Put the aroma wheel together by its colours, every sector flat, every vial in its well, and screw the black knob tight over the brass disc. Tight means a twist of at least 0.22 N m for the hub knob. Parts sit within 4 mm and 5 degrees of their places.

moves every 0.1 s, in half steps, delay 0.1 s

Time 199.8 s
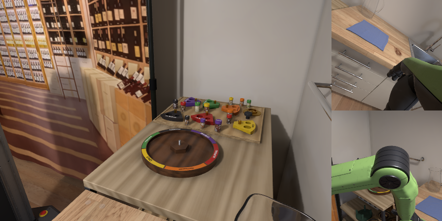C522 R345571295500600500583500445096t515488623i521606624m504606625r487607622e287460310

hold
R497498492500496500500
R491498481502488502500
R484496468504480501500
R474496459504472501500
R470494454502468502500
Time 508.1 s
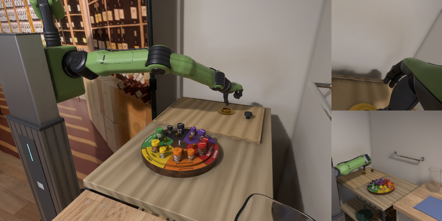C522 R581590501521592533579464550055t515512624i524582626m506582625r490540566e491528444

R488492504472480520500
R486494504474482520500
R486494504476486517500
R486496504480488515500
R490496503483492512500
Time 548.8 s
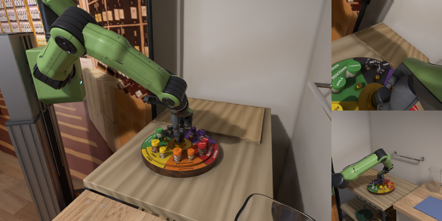C522 R508589412500600500538500592017t515524624i515569625m506544567r490541558e442501383

hold
hold
Rm500501499r500501499
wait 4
Rt501509498i501491498m500500501r500500501
Rt500498500i500502500m500500502r500499502
Rt499495500i501505500m500500503
Rt494496500i506503500r500499502
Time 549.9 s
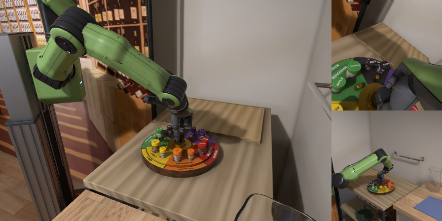C522 R508589412500600500538500592020t515523624i515570625m506545564r490542557e442501383

Rt487501500i513499500m500500502r500500502
Rt483507500i516493500m500500502r500500502
Rt486509500i513492500
Rt495510500i505491499m500500502r500500501
Rt505511499i497489498r500500501
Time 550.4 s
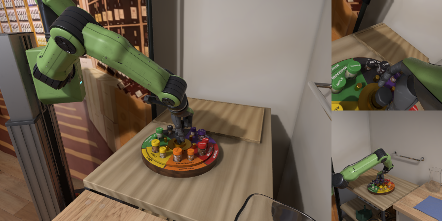C522 R508589412500600500538500592013t496527624i534565626m506545568r490542560e442501383

Rt510513499i493487497
Rt511507500i493490498r500500501
hold
Rt511506500i492492497
Rt512507498i491492496m500500501
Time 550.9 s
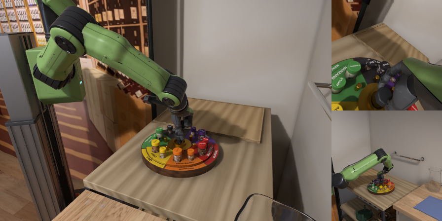C522 R508589412500600500538500592007t500531624i531562626m506545569r490542561e442501383

Rt513507498i491492496
Rt514509497i492491496
Rt513510497i492490497r500500501
Rt512512497i493488497
Rt511513497
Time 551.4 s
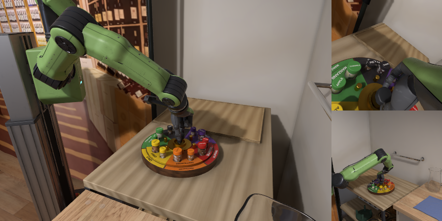C522 R508589412500600500538500592017t510525624i519568626m506545570r490542562e442501383

Rt505500500i497500500
Rt503497500i499503500
Rt502495499i499504499
Rt497497499i502503499
Rt489499500i510500500
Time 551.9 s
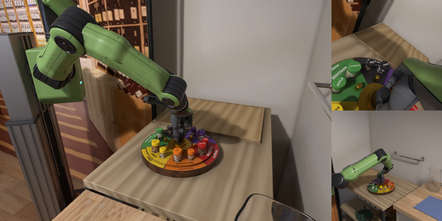C522 R508589412500600500538500592023t517521624i514572625m506545570r490542562e442501383

Rt482505500i516495500
Rt482509500i517491500
Rt490510500i509491500
Rt501511500i500490499
Rt509513499i494488497
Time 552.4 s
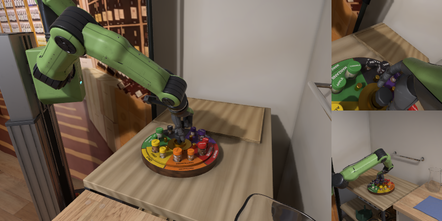C522 R508589412500600500538500592010t496529624i534563625m506545570r490542562e442501383

Rt510512499i493488497
Rt510507500i493491498
Rt511506499i493492497
Rt512506499i492492497
Rt513507498i492492496
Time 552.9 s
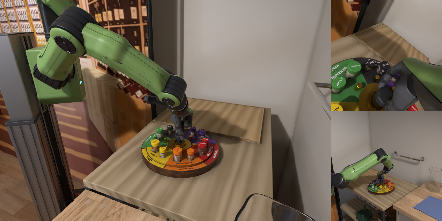C522 R508589412500600500538500592008t500530624i530563626m506545570r490542562e442501383

Rt514508497i491491496
Rt514510497i491490496
Rt513511497i492489497
Rt511513497
Rt509514496i498487497
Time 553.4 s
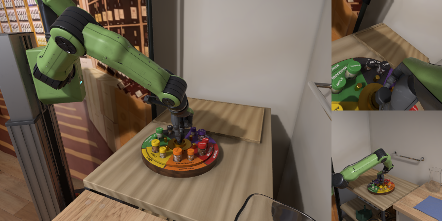C522 R508589412500600500538500592017t512524625i517568626m506545570r490542562e442501383

Rt503498500i498502500
Rt502495500i499504500
Rt500495500
Rt493498500i507502500
Rt485503500i515497500
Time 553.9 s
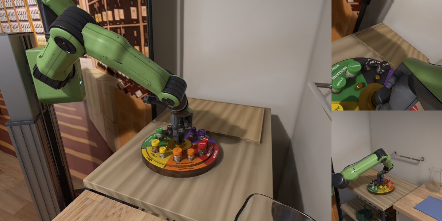C522 R507589412500600500538499592024t516520625i515573626m506545570r490542562e442501383

Rt481508500i518493500
Rt486510499i512491499
Rt496510499i503490499
Rt506512499i496489498
Rt510512499i493488497
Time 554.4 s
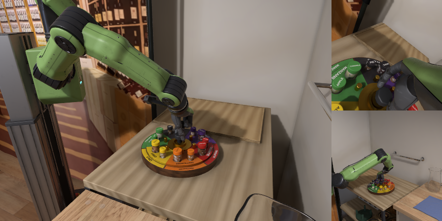C522 R508589412500600500538500592007t497531624i533562625m506545570r490542562e442501383

Rt511507500
Ri493491497
Rt511506499i492492497
Rt513507499i492492497
Rt514508498i492492496
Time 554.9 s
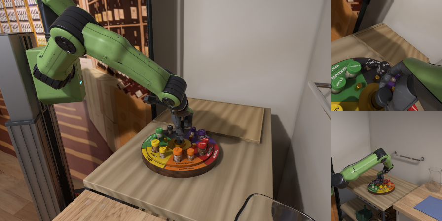C522 R508589412500600500538500592010t501530624i529564626m506545570r490542562e442501383

Rt514509497i491491496
Rt514510497i491489496
Rt512512497i493488497
Rt510513497
Rt504499499i498501500
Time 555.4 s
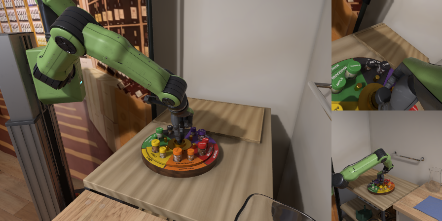C522 R508589412500600500538500592017t514525625i515569626m506545570r490542562e442501383

Rt502496500i499503500
Rt501495500i499504500
Rt496497500i504503500
Rt488501500i512499500
Rt482506500i518494500
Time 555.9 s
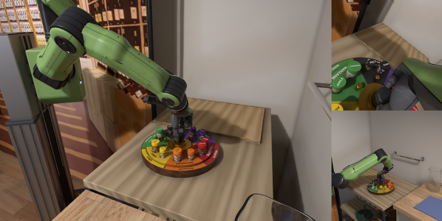C522 R508589412500600500538500592024t514520624i517573626m506545570r490542562e442501383

Rt483509500i515491500
Rt492510499i507491499
Rt502511499i498490498
Rt509513499i493488497
Rt511508500
